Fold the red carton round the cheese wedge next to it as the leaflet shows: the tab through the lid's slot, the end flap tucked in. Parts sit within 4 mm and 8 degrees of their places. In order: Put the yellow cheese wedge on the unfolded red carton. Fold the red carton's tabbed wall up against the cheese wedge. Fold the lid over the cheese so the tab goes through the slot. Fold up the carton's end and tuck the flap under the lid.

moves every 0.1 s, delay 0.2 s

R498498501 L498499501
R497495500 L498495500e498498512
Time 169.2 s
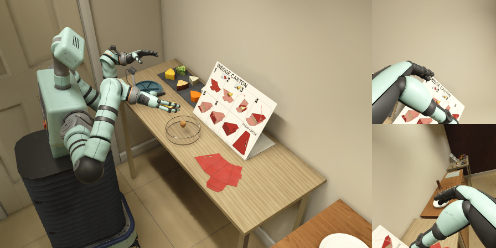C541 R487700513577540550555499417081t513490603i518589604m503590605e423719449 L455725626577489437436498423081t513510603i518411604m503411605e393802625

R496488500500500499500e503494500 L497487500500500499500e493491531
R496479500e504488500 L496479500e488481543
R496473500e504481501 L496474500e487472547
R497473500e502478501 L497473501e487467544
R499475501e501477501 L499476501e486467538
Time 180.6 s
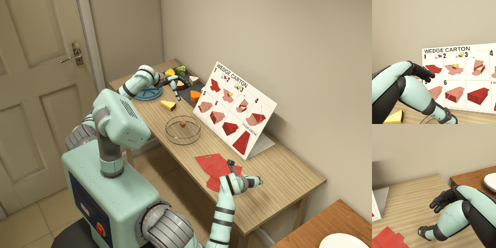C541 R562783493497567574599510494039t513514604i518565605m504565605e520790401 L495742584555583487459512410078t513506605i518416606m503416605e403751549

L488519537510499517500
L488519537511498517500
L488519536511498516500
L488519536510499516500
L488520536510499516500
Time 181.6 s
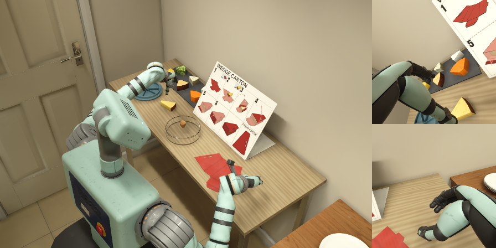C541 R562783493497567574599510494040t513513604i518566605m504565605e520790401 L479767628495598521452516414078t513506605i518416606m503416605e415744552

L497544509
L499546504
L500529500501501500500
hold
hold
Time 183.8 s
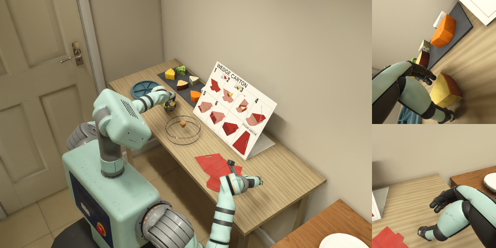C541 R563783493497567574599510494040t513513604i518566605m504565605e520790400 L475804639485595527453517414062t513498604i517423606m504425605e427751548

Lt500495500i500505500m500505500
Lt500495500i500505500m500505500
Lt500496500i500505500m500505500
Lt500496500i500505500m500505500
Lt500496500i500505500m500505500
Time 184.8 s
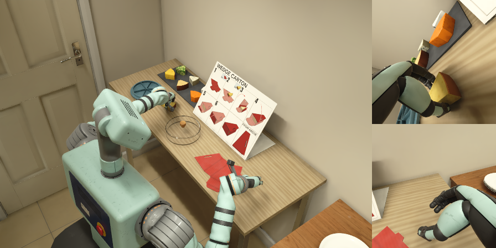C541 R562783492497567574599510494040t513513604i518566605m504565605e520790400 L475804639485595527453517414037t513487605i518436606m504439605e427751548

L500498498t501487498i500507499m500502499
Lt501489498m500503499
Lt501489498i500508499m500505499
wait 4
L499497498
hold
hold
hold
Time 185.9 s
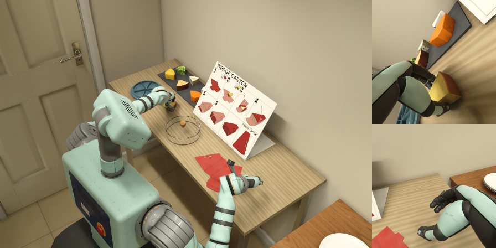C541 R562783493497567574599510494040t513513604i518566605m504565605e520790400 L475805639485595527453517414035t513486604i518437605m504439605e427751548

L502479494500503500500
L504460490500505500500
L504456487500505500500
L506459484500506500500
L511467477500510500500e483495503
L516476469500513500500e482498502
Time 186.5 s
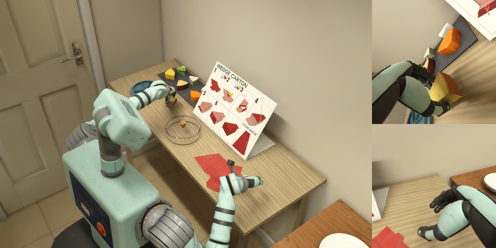C541 R562783493497567574599510494040t513513604i518566605m504565605e520790400 L476792636487595528448517416035t513486604i518437605m504440605e420751549

L520485460500516500500
L523494454499518500500
L525497451499519500500
L526498450500520500500
L526498450500520500500
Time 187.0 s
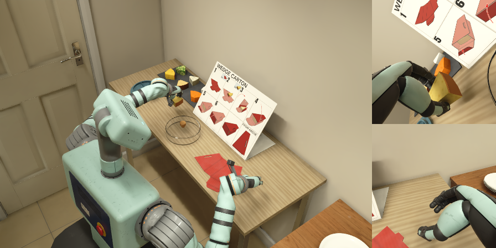C541 R562783493497567574599510494040t513513604i518566605m504565605e520790400 L488782616495595531426517435035t513486604i518437605m504440605e409752549

L525498451499519500500
L525498451499519500500
L526498450499520499500
L526498450499520499500
L526498451500519500500
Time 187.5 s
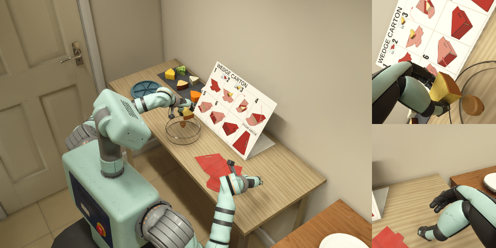C541 R562783492497567574599510494040t513513604i518566605m504565605e520790401 L502782589506595531408517466035t513486604i518437605m504440605e408755548

L526497451500519500500
L525498451499519500500
L525498451499519500500
L526498452500520500500
L525497452500520500500
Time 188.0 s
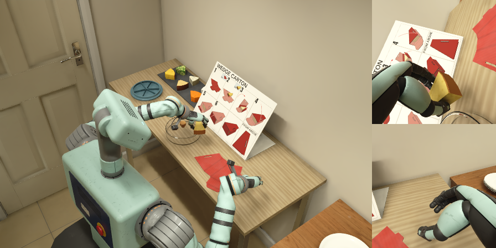C541 R563783492497567574599510494040t513513604i518566605m504565605e520790401 L515781566516595527402517497035t513486604i518437605m504440605e414757547

L525498452499519500500
L525498452499519500500
L524499454500518499500
L520506461500515499500
L515513469500512500500
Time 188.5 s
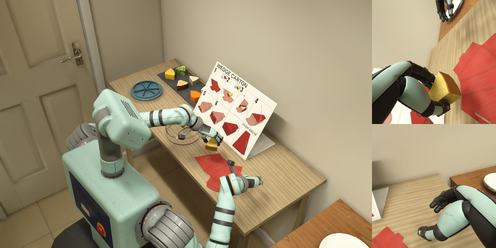C541 R563783492497567574599510494040t513513604i518566605m504565605e520790401 L532781537525595518408517536035t513486604i518437605m504440605e430758544

L511519477500508500500
L508524484500505500500e509515485
L506527486499503500500
L505526487500503499500
L503516492
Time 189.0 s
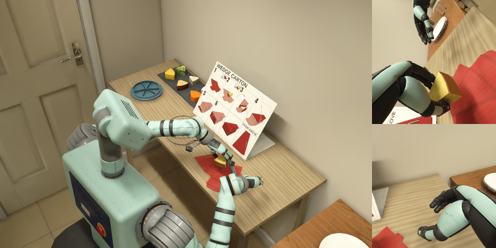C541 R563783492497567574599510494040t513513604i518566605m504565605e520790400 L540792523527595514416517551035t513486604i518437605m504440605e437764537

hold
hold
hold
hold
L499498500
L499498501
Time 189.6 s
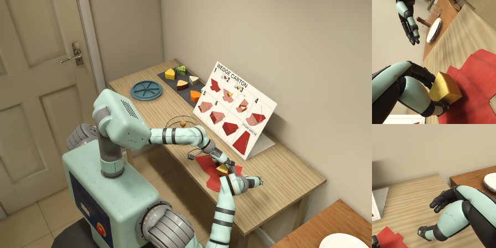C541 R563783492497567574599510494040t513513604i518566605m504565605e520790400 L541798521529595513417517553035t513486604i518437605m504440605e438766535

hold
hold
hold
L499504500500502500500
L499509501500503500500
L500509501500503500500
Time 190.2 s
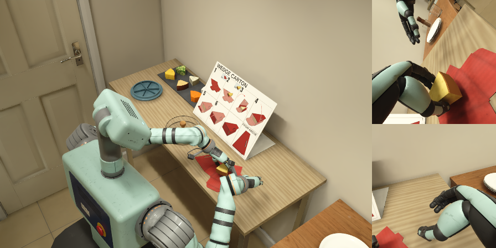C541 R563783492497567574599510494040t513513604i518566605m504565605e520790400 L541799521529595513418517554035t513486604i518437605m504440605e438766535

L500508501500502500500
L499506500500501500500
L499504499
L499501499
hold
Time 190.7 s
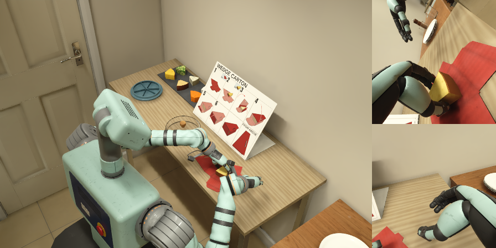C541 R563783492497567574599511494040t513513604i518566605m504565605e520790400 L541804522529595512419517557035t513486604i518437605m504440605e438767534

hold
Lt500491499i499506499m500503499
Lt500497500i500502500m500501500
Lt500501500i500499500m500499500
Lt500501500i500499500m500499500
Lt500502500i500498500m500498500
Lt500502500i500498500m500497500
Lt500504500i500496500m500494500
Lt500503500
Lt500501500m500496500
hold
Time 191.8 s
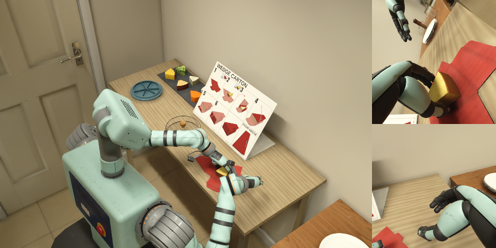C541 R563783492497567574599511494040t513513604i518566605m504565605e520790400 L541804522529595512419517557042t513489604i518434606m504435605e438767534

hold
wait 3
L500497499
L499486499
L498476499500501500500
L495477497498503499500
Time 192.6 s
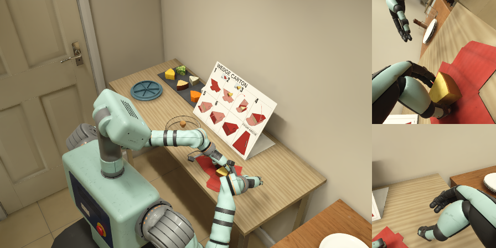C541 R563783492497567574599511494040t513513604i518566605m504565605e520790400 L541802522529595512419517557046t513490604i518431606m503431605e438766534

L492484495496505497500
L488493493493508495500
L485499492491511494500
L483502491490512493500
L483503491490512493500
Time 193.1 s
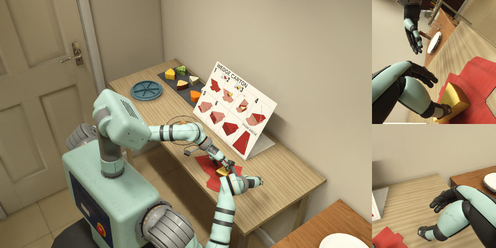C541 R563783492497567574599511494040t513513604i518566605m504565605e520790400 L537796519535594501427526563046t513490604i518431606m503431605e435765537

L483503490491512493500
L485503491491511494500
L491501494494507496500
L497499497
hold
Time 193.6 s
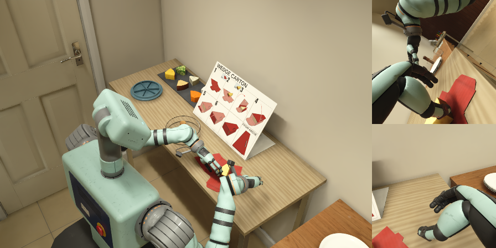C541 R563783492497567574599510494040t513513604i518566605m504565605e520790400 L529797514544587477445546570046t513490604i518431606m503431605e428771534

L499499499
hold
Lt513493501i501492499m500496501
Lt535476495i502476495m500486501
Lt545457482i503460486m500464497
Lt533443467i504459479m500452487
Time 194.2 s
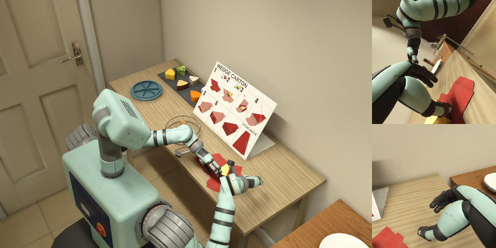C541 R563783492497567574599510494040t513513604i518566605m504565605e520790400 L529798513544587476446547570047t526484605i518423605m503427606e427772533

Lt500440461i503475484m500459483
Lt488459471i501489491
Lt487481486i501495495
Lt496498500i500514509m500502501
Lt500510510i498553513m500540516
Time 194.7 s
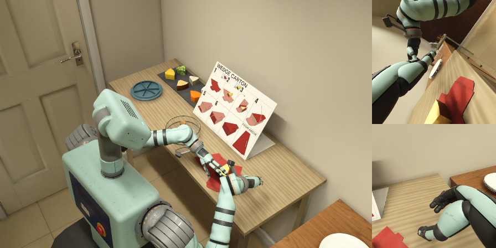C541 R563783492497567574599510494040t513513604i518566605m504565605e520790400 L529798513544587476446546570023t552416563i522384586m503377591e427772533

Lt495519518i495578488m501580499
Lt483526519i495565462m501582466
Lt480522513i497532459m501552451
Lt485516509m500516464
Lt493504500
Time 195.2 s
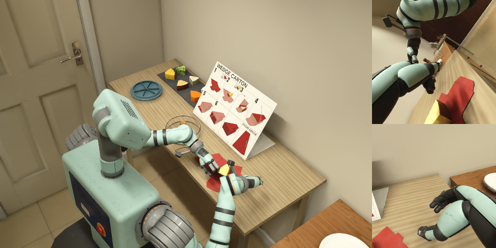C541 R563783492497567574599510494040t513513604i518566605m504565605e520790400 L529798513544587476446546570000t540434582i517463570m504461581e427772533

Lt499503501i500500495m500500494
R498499501 L500501499t499501500m500499496
R492505508e501499502 L504514496
R485512515e505497501 L508527493t500501500m500500498
R483515517e503498504 L506526495t500501500
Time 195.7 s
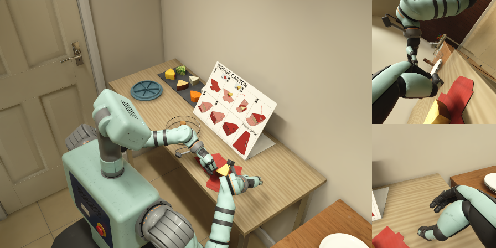C541 R562783493497567574599511494040t513513604i518566605m504565605e520790401 L529799513544587476446547570000t529444586i517465554m504466555e427772533

R482516517e498500507 L501518498
R482516518e502498507 L499511499
R483516517e504497507 L499507499
R488520511500500500500e502499503 L499505500
R493522505e500501499 L500507499
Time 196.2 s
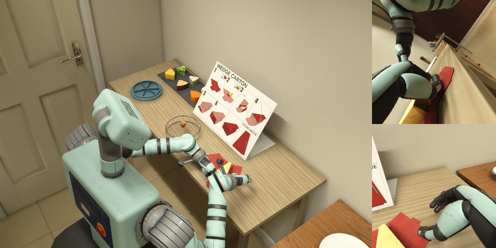C541 R553793503497567574599510494040t513513604i518566605m504565605e520790403 L531810512544587476446547570000t529445585i517465554m504466553e431776527

R498514501 Lt500502502
Lt500503503
R501500499 Lt500504504
Lt500505504
hold
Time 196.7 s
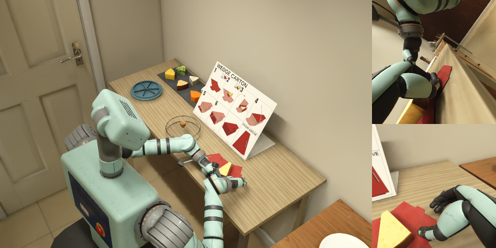C541 R550800506497567574599510494040t513513604i518566605m504565605e520790403 L531811512544587476446547570000t529442583i517465554m504466553e431776527

R500503499 Lt500506505
R500507499
R500508499 Lt499507506
R500508499
R500506500 Lt499508506
R500504500
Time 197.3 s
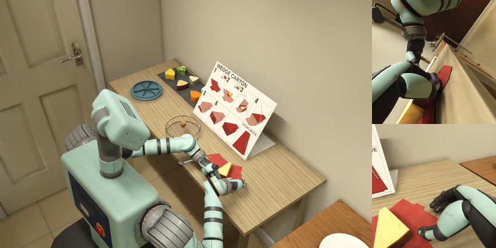C541 R550803506497567574599510494040t513513604i518566605m504565605e520790402 L531811512544587476446547570000t529442583i517465554m504466553e431776527

R498502500 Lt499508507
R494501501 Lt500508507
R493501502 Lt500509507
R494500502
R495499502m499498501
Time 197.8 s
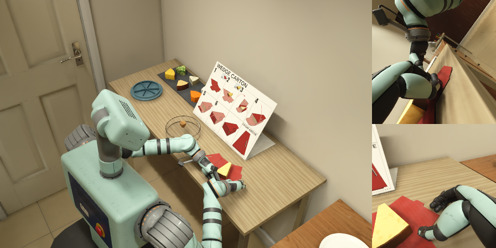C541 R548805506498567574599510494040t513513604i518566605m504567605e518790403 L531811512544587476446547570000t529443584i517465554m504466553e431776527

R497497502m499496500 Lt500509507
R498496502500499500500m499494500 Lt500509507
R498494501501498499500m500492499 Lt500510507
R497493500501498498500m500491499
R496492500502497496500m501490499 L500506499t499510508
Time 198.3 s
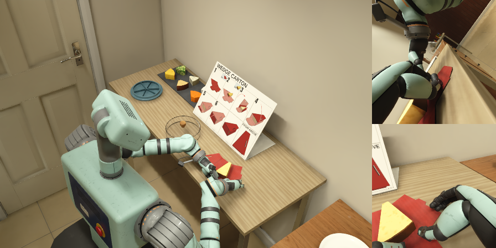C541 R547804506498567574599509494043t513513604i518566605m503571606e518791403 L531811512543587476446547570000t529444584i517465554m504466553e431776527

R494492501502496494500m501489498e507498494 Lt499510508
R493491501502495493500m501488498
R491490502503495493500m501487497 Lt499511508
R488492502503495493500m501487497
R486494503503494492500m500487497
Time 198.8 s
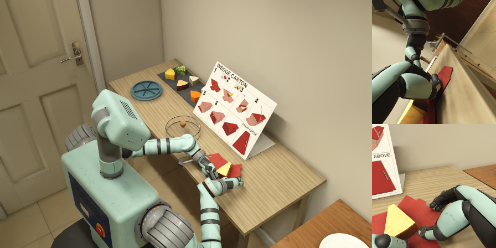C541 R546800506500565576600500500042t513513604i518566605m503570606e520790401 L531810512543587476446546570000t529444585i517465554m504466553e431776527

R486496503503495493500m500487497
R494495501m499487498
R504494499500499502500
R516497495500499502500m499497500 Lt500512508
R523504492501497501500m500507502e521491486
